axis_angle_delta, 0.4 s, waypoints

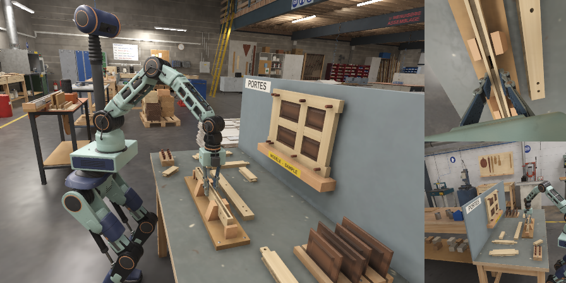R 545 -197 72, 0 0 -100, 93 37 0, 22. Base. Camera 596 -1095 564, -6 95 -30, 100 7 4

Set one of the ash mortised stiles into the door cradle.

position: -0.1 0.0 9.7; rotation: -0.43 -0.08 0.90 0.1; gripper: 0.0
